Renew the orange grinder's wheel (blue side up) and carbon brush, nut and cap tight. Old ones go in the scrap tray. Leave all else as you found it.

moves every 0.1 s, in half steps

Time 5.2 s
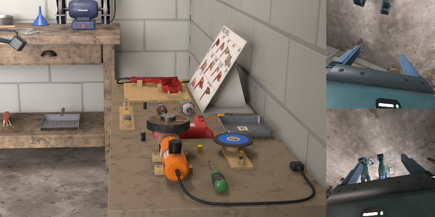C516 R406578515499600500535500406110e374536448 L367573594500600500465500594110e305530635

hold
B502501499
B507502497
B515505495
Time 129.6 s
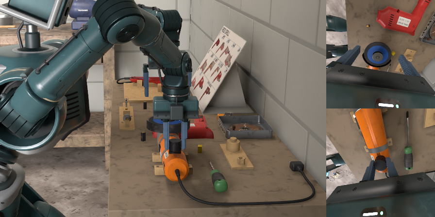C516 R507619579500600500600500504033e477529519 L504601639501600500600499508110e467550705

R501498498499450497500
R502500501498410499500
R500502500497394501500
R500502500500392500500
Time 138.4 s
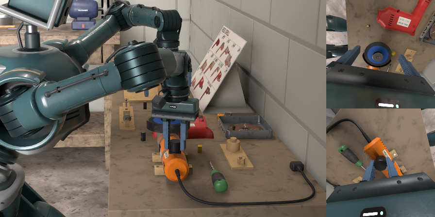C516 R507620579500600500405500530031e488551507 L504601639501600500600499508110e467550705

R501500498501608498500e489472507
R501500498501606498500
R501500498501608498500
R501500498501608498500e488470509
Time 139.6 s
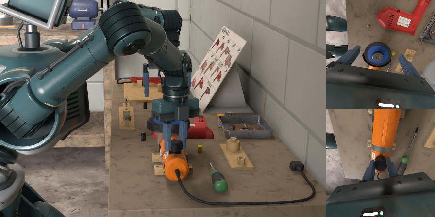C516 R507620578500600499594501535031e480534516 L504601639501600500600499508110e467550705

R500498500501524498500
hold
hold
R499498502503524499500
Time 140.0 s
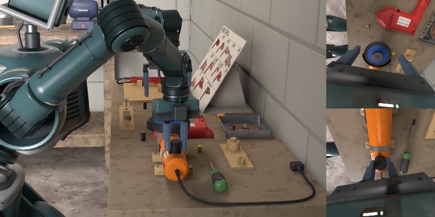C516 R507620578500600499596500527030e479533516 L504601639501600500600499508110e467550705

R499498502503542499500
R500498500501534498500
R501498498501520498500e490488508
hold
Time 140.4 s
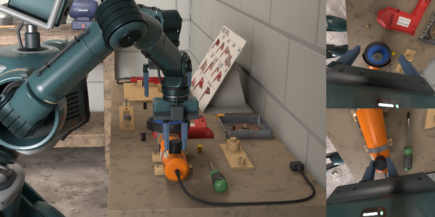C516 R507620578500600500600500506031e478531517 L504601639501600500600499508110e467550705

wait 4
R501498498
hold
hold
R501498498500502500515
hold
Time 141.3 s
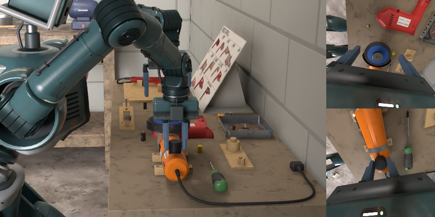C516 R507620578500600500600500505038e477531518 L504601639501600500600499508110e467550705

hold
hold
R498492499500500500540
R498474499500500500540
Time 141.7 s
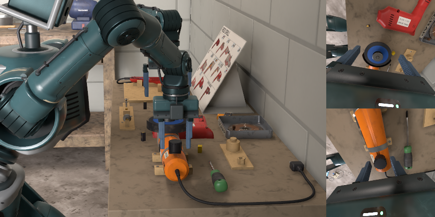C516 R507618578500600500600500504059e477530517 L504601639501600500600499508110e467550705

R495460497500500500540
R491452492500500500540
R479448480500498500537
R462444463
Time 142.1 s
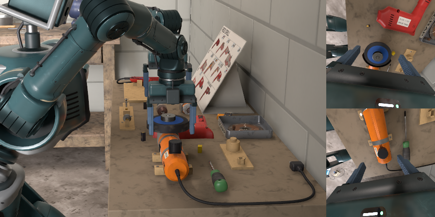C516 R503607575500600500600500505095e472527513 L504601639501600500600499508110e467550705

R453446455500498500500
R454452456500496500500
R462462463
R473474475
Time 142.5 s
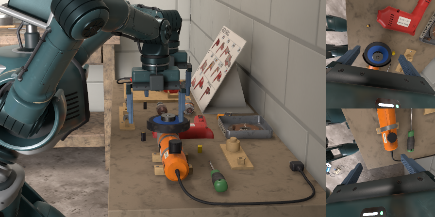C516 R494597566501600500600499507110e461524501 L504601639501600500600499508110e467550705

R485484486
R494494494
hold
hold
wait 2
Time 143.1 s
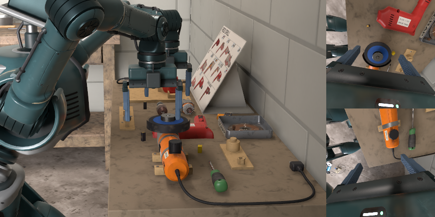C516 R493596565500600500600500507110e459524499 L504601639501600500600499508110e467550705

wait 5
R500502500
hold
hold
hold
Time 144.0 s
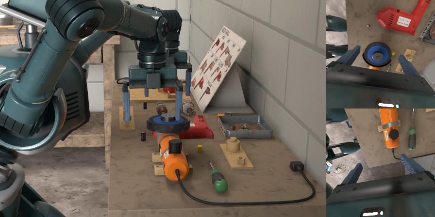C516 R493596565500600500600500507110e459524499 L504601639501600500600499508110e467550705

hold
hold
hold
hold
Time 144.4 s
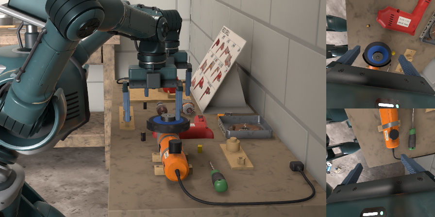C516 R493596565500600500600500507110e459524499 L504601639501600500600499508110e467550705

hold
hold
hold
hold
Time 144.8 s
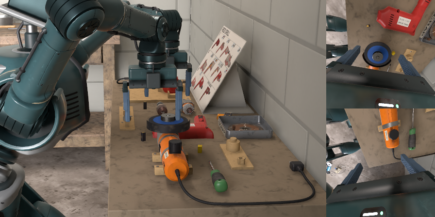C516 R493596565500600500600500507110e459524499 L504601639501600500600499508110e467550705

done
